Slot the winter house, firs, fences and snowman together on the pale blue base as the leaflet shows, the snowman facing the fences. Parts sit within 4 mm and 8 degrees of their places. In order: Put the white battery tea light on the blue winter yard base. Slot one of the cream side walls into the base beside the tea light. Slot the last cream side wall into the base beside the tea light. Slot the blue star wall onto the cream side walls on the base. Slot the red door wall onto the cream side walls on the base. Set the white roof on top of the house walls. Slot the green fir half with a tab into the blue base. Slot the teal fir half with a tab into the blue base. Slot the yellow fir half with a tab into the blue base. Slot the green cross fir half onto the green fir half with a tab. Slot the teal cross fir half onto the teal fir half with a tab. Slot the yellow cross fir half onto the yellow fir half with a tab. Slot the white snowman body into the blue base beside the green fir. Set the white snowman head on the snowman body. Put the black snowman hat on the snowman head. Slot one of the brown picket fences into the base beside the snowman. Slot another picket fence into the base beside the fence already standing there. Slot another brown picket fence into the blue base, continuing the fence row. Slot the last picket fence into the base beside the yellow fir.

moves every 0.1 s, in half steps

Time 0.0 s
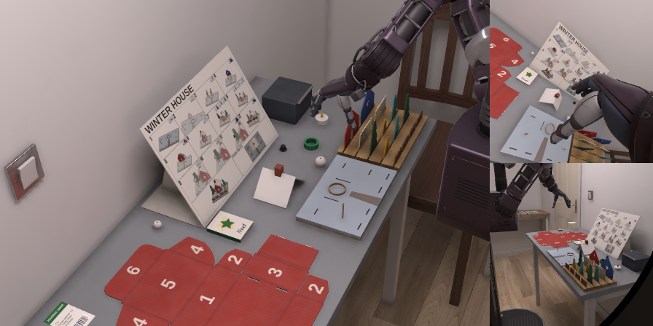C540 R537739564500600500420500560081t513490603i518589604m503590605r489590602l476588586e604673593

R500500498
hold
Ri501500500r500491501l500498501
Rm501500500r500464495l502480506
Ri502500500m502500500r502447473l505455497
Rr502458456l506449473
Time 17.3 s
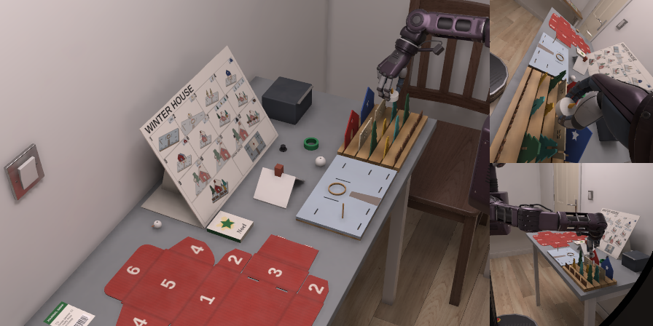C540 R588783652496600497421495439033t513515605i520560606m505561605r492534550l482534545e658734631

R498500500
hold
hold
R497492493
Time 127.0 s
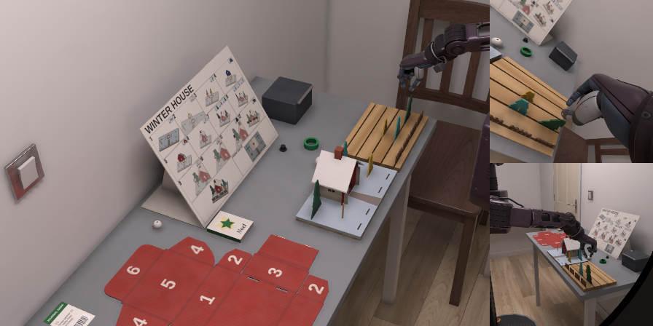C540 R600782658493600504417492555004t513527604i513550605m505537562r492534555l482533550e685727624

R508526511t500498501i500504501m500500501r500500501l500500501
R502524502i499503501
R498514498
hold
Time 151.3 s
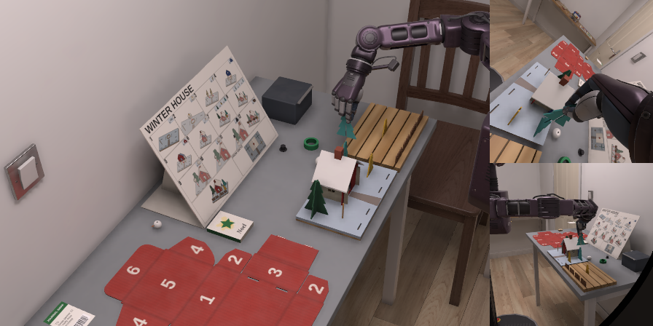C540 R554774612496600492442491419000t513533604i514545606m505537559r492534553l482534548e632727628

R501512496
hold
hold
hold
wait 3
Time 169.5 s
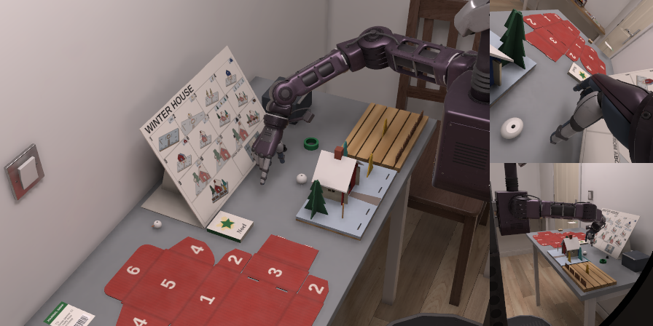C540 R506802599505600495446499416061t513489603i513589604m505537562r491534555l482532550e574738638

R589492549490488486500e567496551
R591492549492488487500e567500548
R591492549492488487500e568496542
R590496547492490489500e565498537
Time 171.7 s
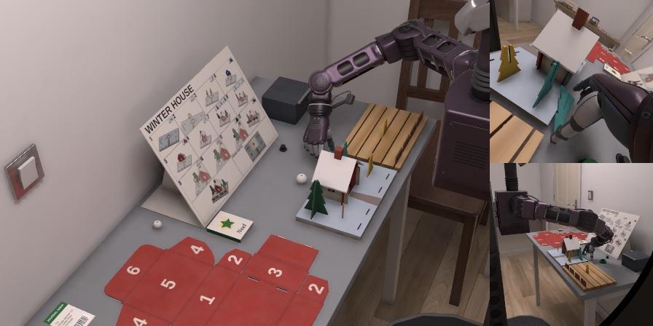C540 R541811618520597485457495410061t513489603i513589604m505537562r491534555l482532550e599743652

R500522498
R500514498
R500508498
hold
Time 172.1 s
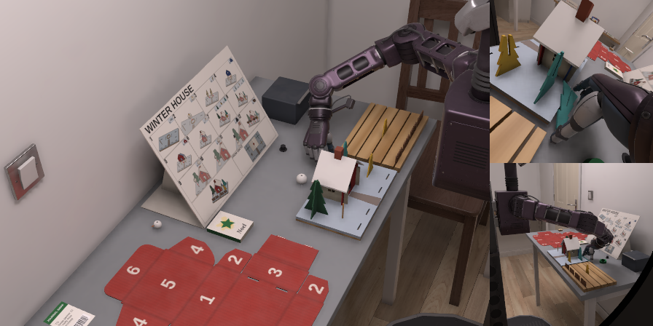C540 R541814618520597485457495410061t513489603i513589604m505537562r491534555l482532550e599745652

R500500498
Rt500509501i500495501
Rt500510501
Rt500508501i500495501
Rt500503501i500494502
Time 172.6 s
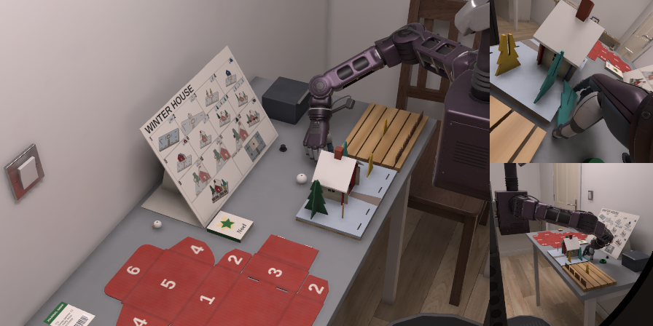C540 R540814618520597485457495410053t513496604i513587604m505537562r491534555l482532550e599745651

Rt500504501i500491502m500500498r500500498l500501498
Rt500506501i500491502m500500497l501500498
Rr500500497l501500498
R500498498i500494501m500500498l500500498
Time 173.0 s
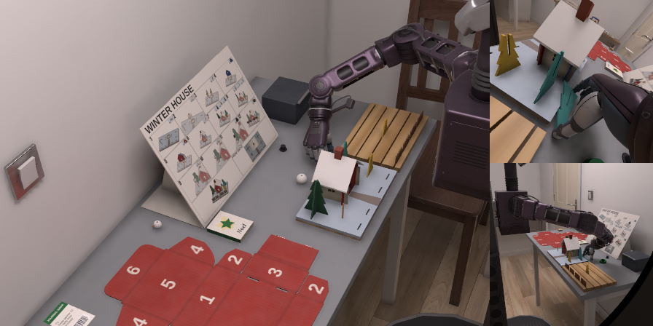C540 R540814618520597485457495410053t513495604i513584605m505537560r491533553l482533548e599745651

R500494498
R498490498
R498486500m500500499r500501499l500501499
R496480501
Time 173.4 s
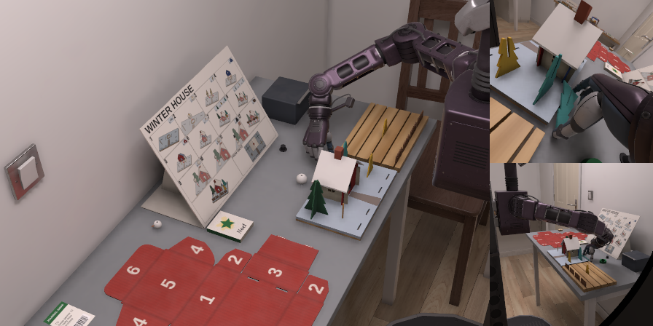C540 R540812618520597485457495410053t513495604i513584605m505537558r492534552l482533547e599744652

R491476503e494484501
R489476504
R487478504
R489484504
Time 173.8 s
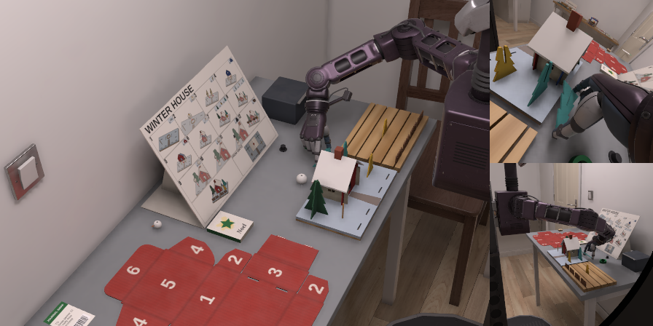C540 R538808620520597485457495410053t513495604i513585605m505537558r492534551l482534546e597742652

R491488503
hold
hold
hold
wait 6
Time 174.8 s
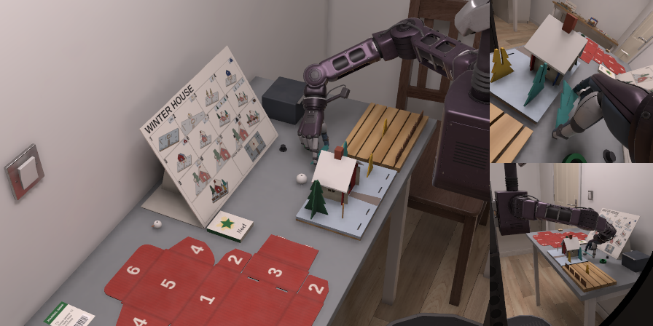C540 R537806620520597485457495410053t513495604i513585605m505537558r492534551l482534546e597741651

R502494498
R502488498
R500478498
R499468496
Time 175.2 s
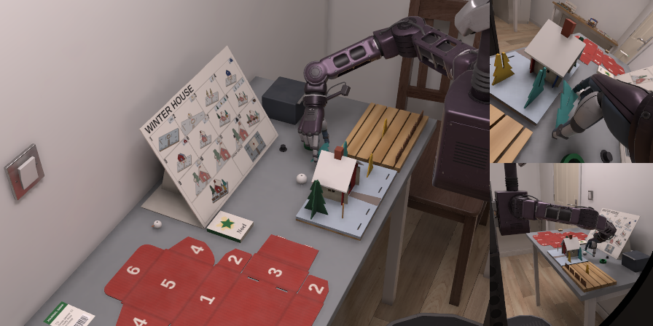C540 R537804620520597485457495410053t513495604i513585605m505537558r492534551l482534546e597740652

R499456494502504500500
R497446491502508502500
R491440482503514505500e515462509
R484436473503520507500e515456509
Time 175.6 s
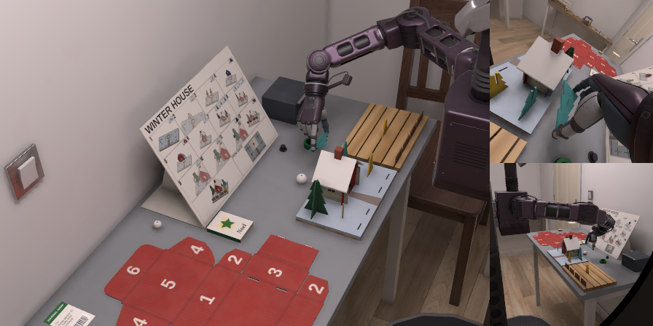C540 R536793618516598486451495413053t513495604i513585605m505537558r492534551l482534546e600735653

R480442464505524507500
R475452457505528507500
R469464452507528507500
R466472448507528507500
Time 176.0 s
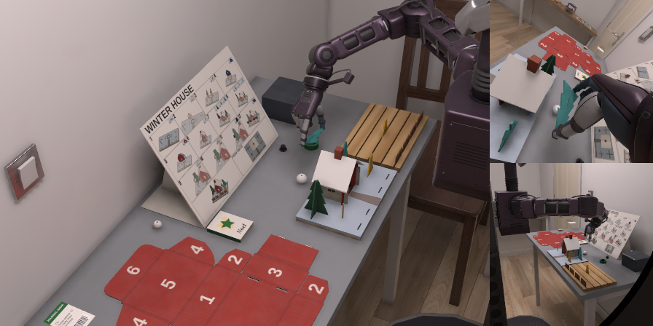C540 R530784610509599487436496423053t513495604i513585605m505537558r492534551l482534546e600727653

R465480444507528507500
R463486441507528507500e467452480
R463490441507528505500e454442470
R461494443509528506500
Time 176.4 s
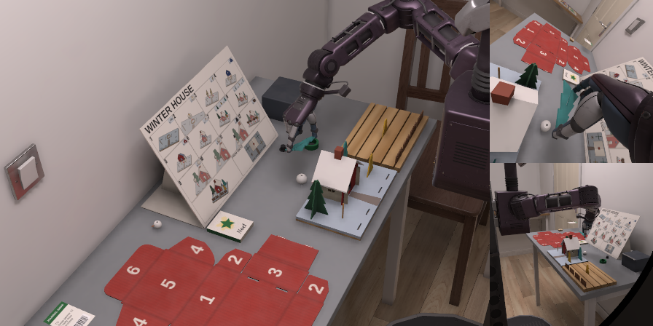C540 R522781599503600491422497437053t513495604i513585605m505537558r492534551l482534546e593717649

R463498443509528506500e445444454
R463502441509528506500e445464454
R463502441508530503500e446488459
R461502441507530505500
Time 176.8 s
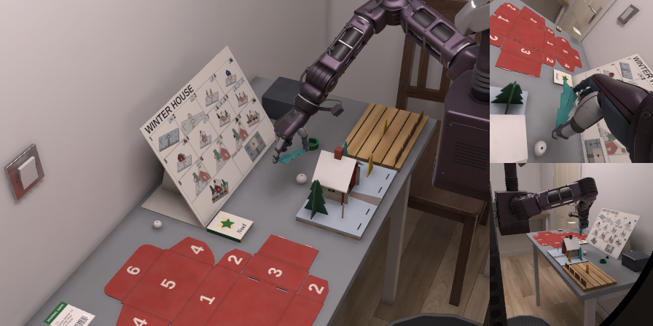C540 R514782588499600498412498453053t513495604i513585605m505537558r492534551l482534546e582710640

R459504441509530506500
R459506441510530504500
R461506443510530504500
R461510441510528504500
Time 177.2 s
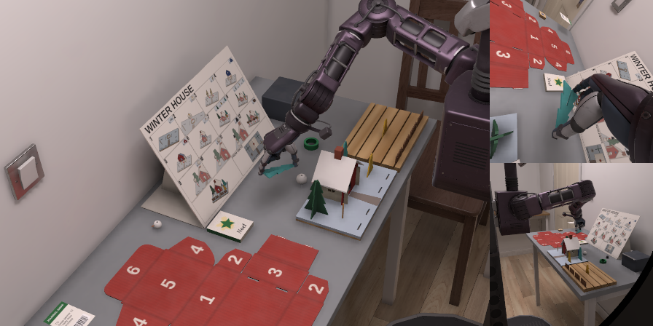C540 R506783576497600505404498472053t513495604i513585605m505537558r492534551l482534546e570712630

R461518441510526504500
R463526441508522501500e447520428
R469530452506514501500e459520441
R479534466504508501500e471524457
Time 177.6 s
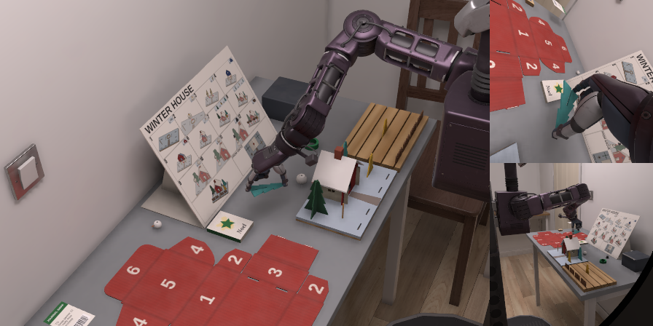C540 R498789566497599510401499485053t513495604i513585605m505537558r492534551l482534546e559716617

R489528482
R497520491
R500508498
hold
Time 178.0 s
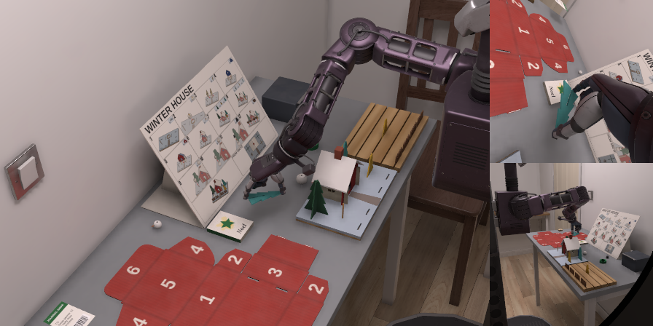C540 R497792565497599511401498486053t513495604i513585605m505537558r492534551l482534546e557720614

hold
hold
B495503496
B487509488
B478515479
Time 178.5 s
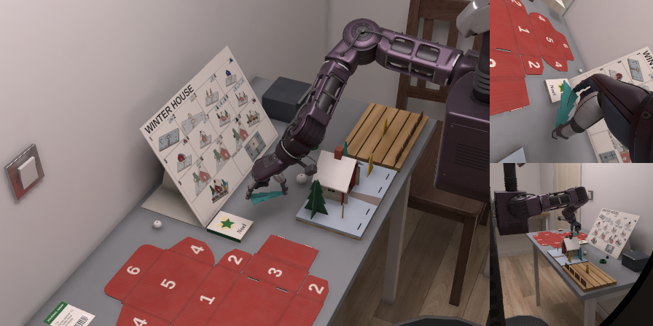C540 R500792565497599510401498488053t513495604i513585605m505537558r492534551l482534546e560720613

B469521472
B461526465
B456531460
B451534455
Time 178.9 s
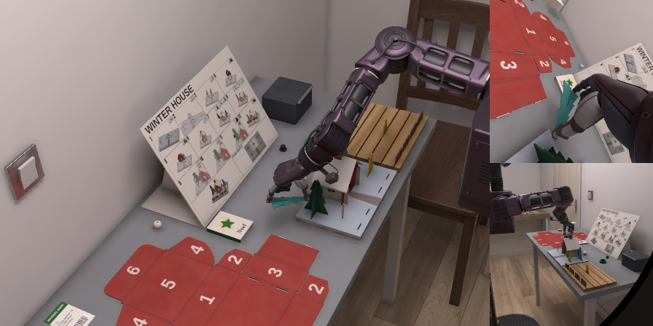C540 R513792558498599511400498499053t513495604i513585605m505537558r492534551l482534546e576720601

B448537451
B446538449
B445539449
B446538450
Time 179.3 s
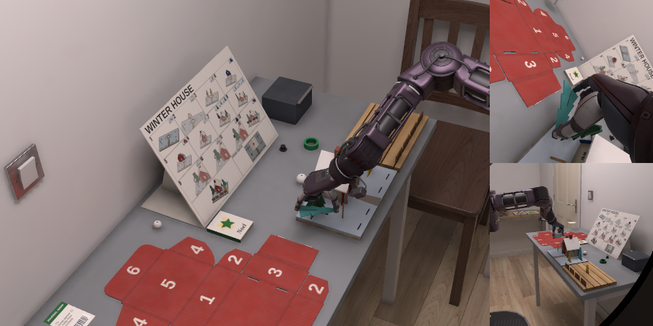C540 R530792548500599511401498514053t513495604i513585605m505537558r492534551l482534546e598720582

B449536452
R498500498 B454533457
B459529462
B465524468
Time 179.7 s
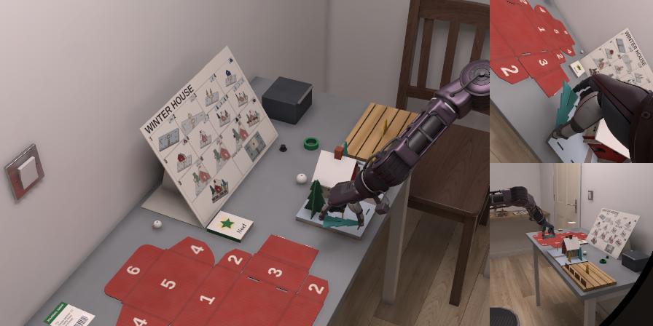C540 R542792538501599511404498527053t513495604i513584605m505537558r492534551l482534546e615720561

B473518475
B482512483
B491506491
hold
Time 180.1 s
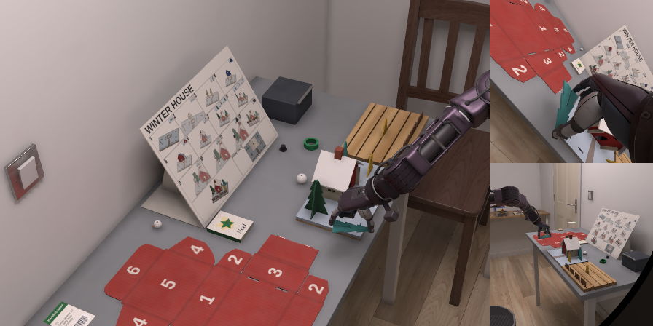C540 R546792534502599511405498531053t513495604i513585605m505537558r492534551l482534546e621720552

hold
hold
hold
hold
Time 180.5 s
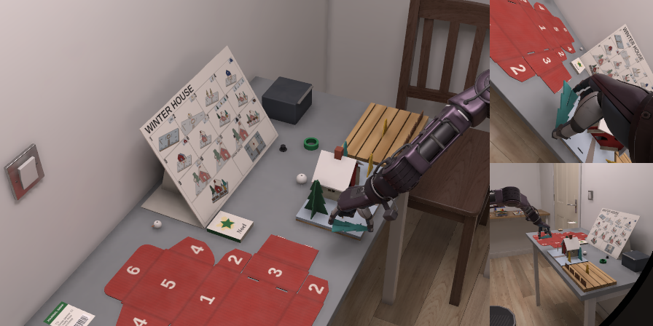C540 R545792535502599511405498531053t513495604i513585605m505537558r492534551l482534546e621720553

R503502496
R505508497
R507518497
R511526496
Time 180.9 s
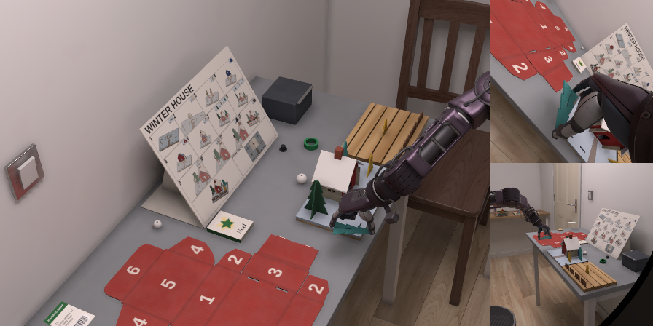C540 R546795535502599511405498531053t513495604i513585605m505537558r492534551l482534546e621721553

R515536492
R520544491e507540509
R522550491e510556512
R520554491
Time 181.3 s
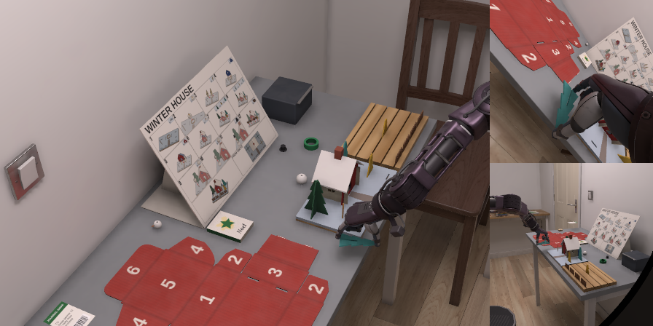C540 R550804533502599511405498531053t513495604i513585605m505537558r492534551l482534546e622729555

R515550492
R509540493
R505526497
R500518498e504524501
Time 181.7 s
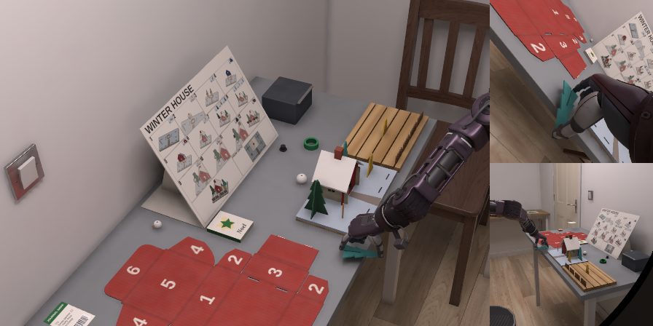C540 R552811533502599511405498531053t513495604i513584605m505537558r492534551l482534546e623736555

hold
hold
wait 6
R500500500
hold
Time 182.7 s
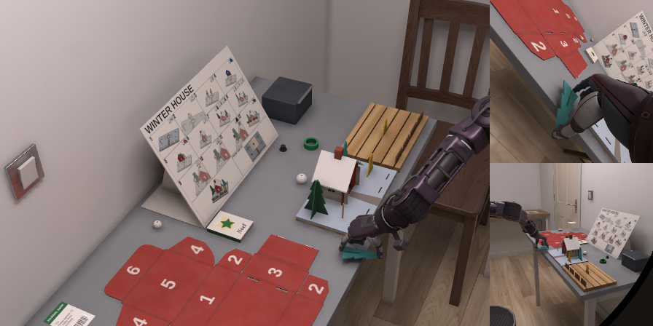C540 R552812533502599511405498531053t513495604i513584605m505537558r492534551l482534546e624738555

hold
hold
R501502496510500502500
R499504496518500501500
R499506494522502502500e486518488
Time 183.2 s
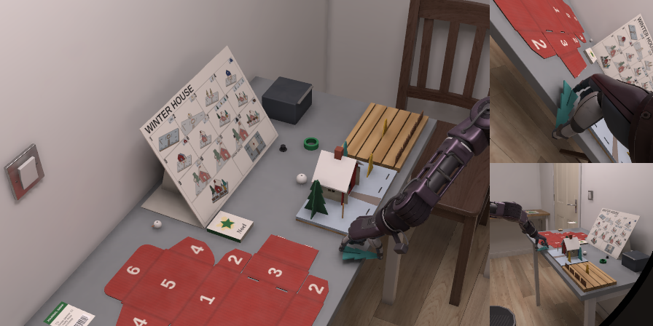C540 R552813533501599517405496530053t513495604i513584605m505537558r492534551l482534546e622739554

R499508494522502502500e490530488
R499508494522502500500e488528486
R499508496520500499500e486516486
R499506496514500500500e488508488
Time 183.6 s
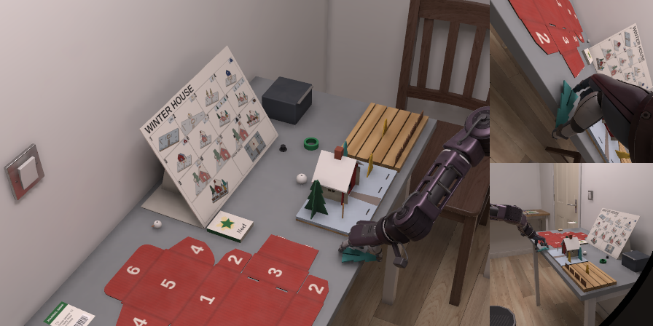C540 R551814533501595531405491530053t513495604i513584605m505537558r492534551l482534546e620744551

R500508498
R500506498
R500504498
hold
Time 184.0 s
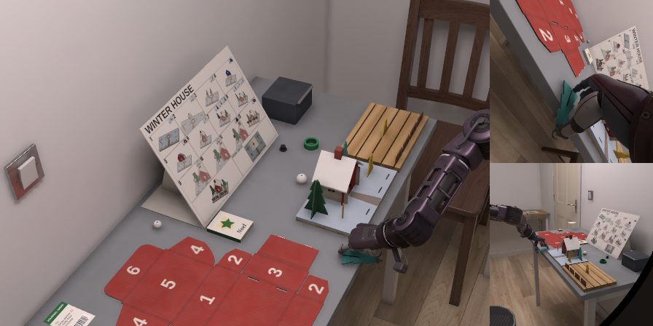C540 R552815533501594534405490530053t513495604i513584605m505537558r492534551l482534546e619745551

R500500498
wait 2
Rt501504501i500497501
Rt500501500i500499500
Rt500498500i500502500
Rt500496499i500504499
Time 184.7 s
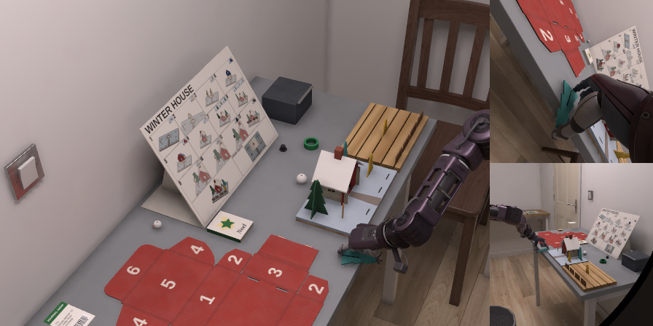C540 R552816533501594534405490530056t513493604i513587604m505537558r492534551l482534546e619745551

Rt500493499i500505499m500500501r500500501l500500501
Rt500496499i500502499m500500503r500500502
Rm500500503r500499502l500500501
Rm500500503r500500502l500500501
Rr500500502l500500501
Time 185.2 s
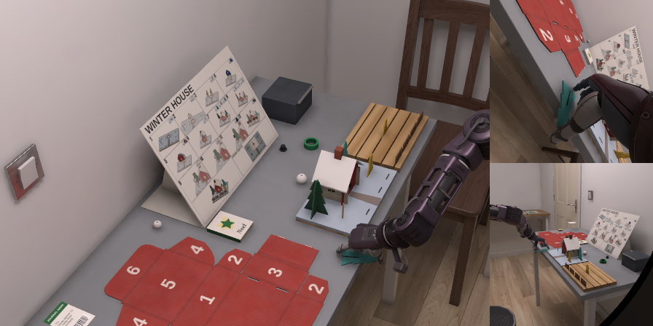C540 R552816533501594534405490530062t513489603i513590603m505536561r492534554l481534548e619745551

Ri500499500r500500502l501499503
Rm500500501
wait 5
R500498498
R500494498
R500488498
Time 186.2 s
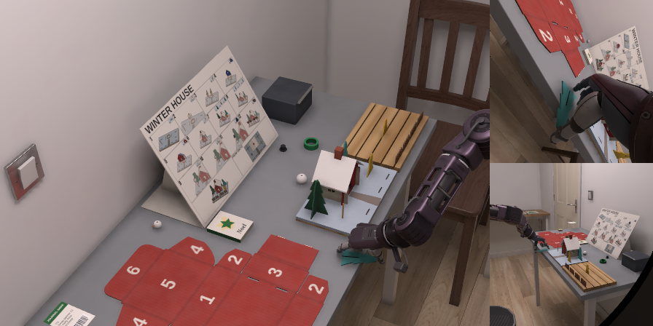C540 R552815533501594534405490530061t513489603i513589603m505536562r492534556l482533550e619745551

R500482498
R500476500
R500472500
R500474498
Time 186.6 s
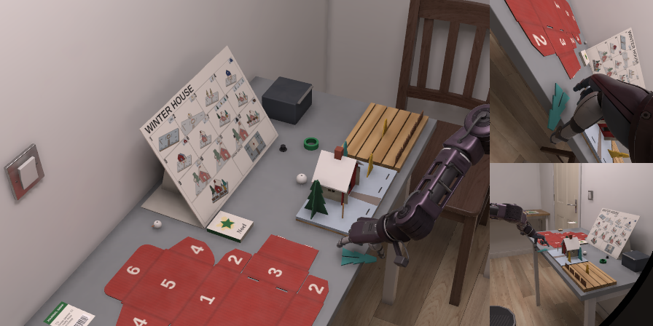C540 R552810533501594534405490530061t513489603i513589603m505536562r492534556l482533550e620742552

R500480498
R500488498
hold
hold
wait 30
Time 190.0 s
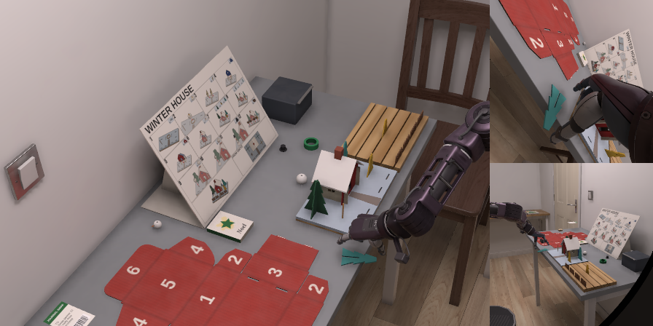C540 R552808533501594534405490530061t513489603i513589603m505536562r492534556l482533550e620740552

R500494498t500518502i500481502e494490497
R500486498
R500472498t500515501i500484501
R500460500t500511500i500488500
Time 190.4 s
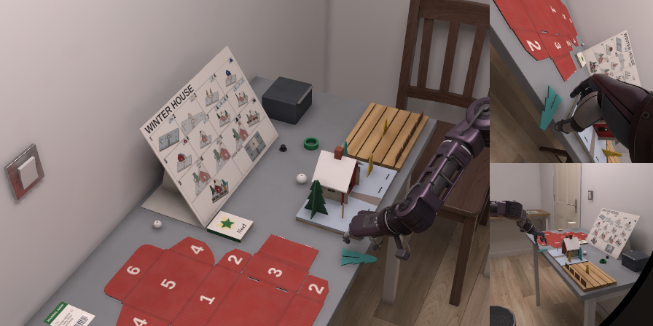C540 R552804533501594534405490530034t513507605i513569605m505536562r492534556l482533550e620738552

R500450500t500513500i500488500
R501446496t500514500i500488500
R498450498i500492500
R500460498t500509500i500494500e504468503
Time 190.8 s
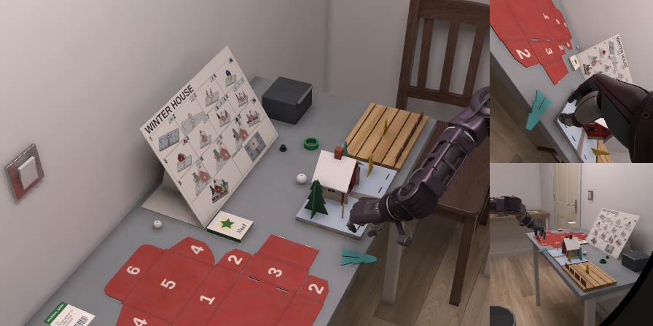C540 R552794533501594534405490530013t513521605i513556606m505536562r492534556l482533550e621731554

R500474498t500504500i500496500
R500484498t500500499i500498499
Rt500505499i501494499m500500499r500500499l500500499
Rt500502500i500499500m499500500r500501500l500499500
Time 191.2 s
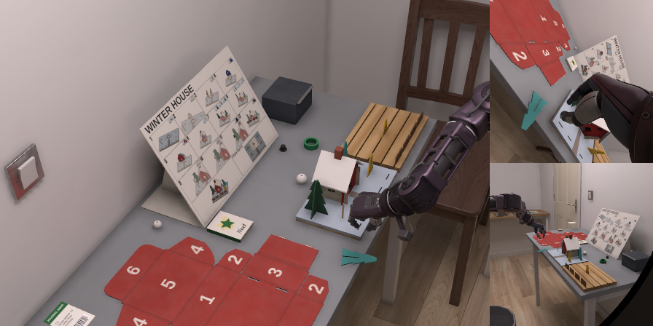C540 R552791533501594534405490530006t513525604i513551605m505536562r492534555l482533550e621728554

Rm499500500r500500501l500499500
Rm500500501r500500501l500500501
Rl500501500
hold
R502500500504496499500
R504504503509488493500
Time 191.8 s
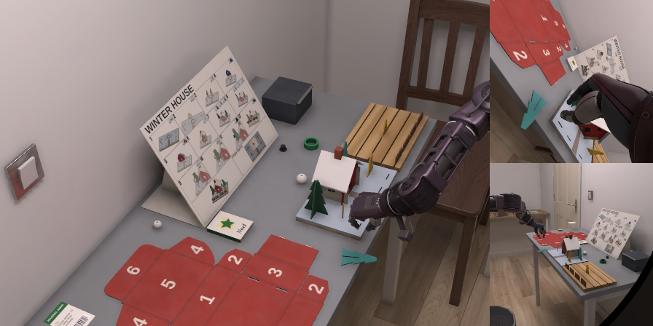C540 R552792533501593535405490528006t513525605i513552605m505536563r492534556l482533550e621728554

R509508506516478490500e507504505
R513512508523470485500e513510510
R516514511529460483500e516512513
R520516513534452477500e514508510
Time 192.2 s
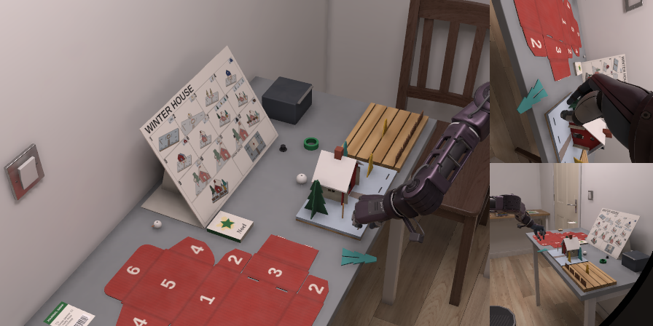C540 R555794536501586551400498504006t513525605i513552605m505536563r492534556l482533550e623729555

R522520514541446474500e518512513
R524520516545440473500e522514516
R524520516551434472500e524514516
R526518514556428469500
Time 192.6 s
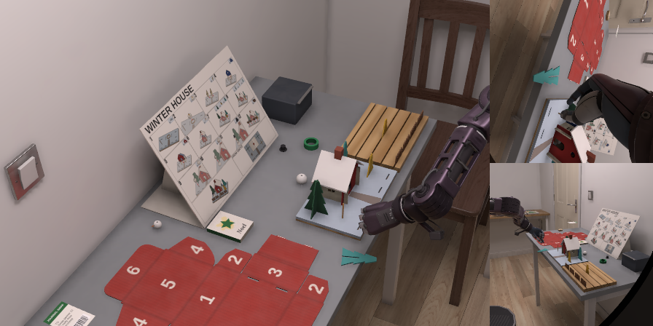C540 R559798540488566574409523465006t513525605i513552605m505536563r492534556l482533550e627732558

R525518510558426469500
R523516508560422469500
R524518502561422472500
R525516498563422472500
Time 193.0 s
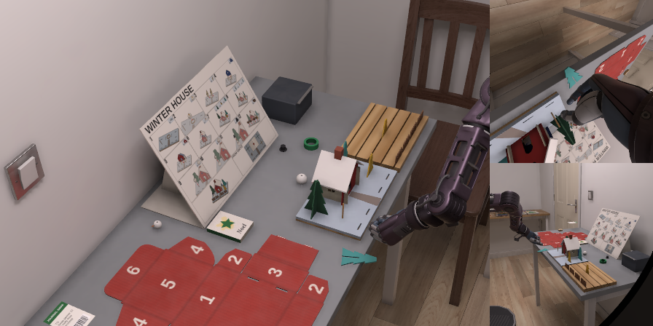C540 R563800542455537581445560442006t513525605i513552605m505536563r492534556l482533550e627726558

R522514491561422476500e546550530
R521512485558424477500e591610549
R525514486558430481500e577588537
R521512481555432485500e542538515
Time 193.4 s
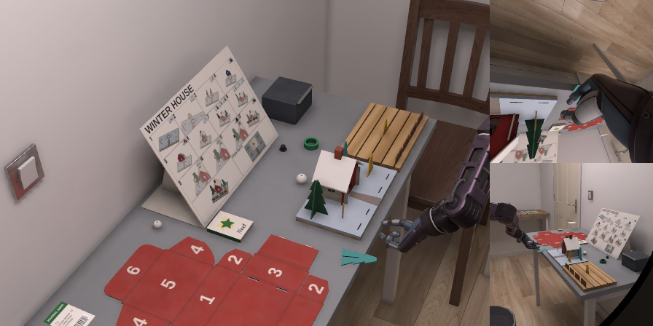C540 R567802538421517559484587454006t513525605i513552605m505536563r492534556l482533550e638738563

R516510474551438488500e525516508
R517506472544444491500e525512508
R518506477538452492500e517506505
R516506478531460495500e515506505
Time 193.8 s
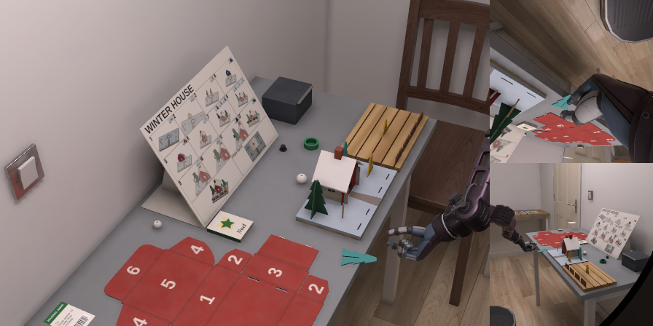C540 R569804533405509530503598479006t513525605i513552605m505536563r492534556l482533550e643740565

R511504482523470496500e512508502
R508504487516480499500
R503500492508488499500
hold
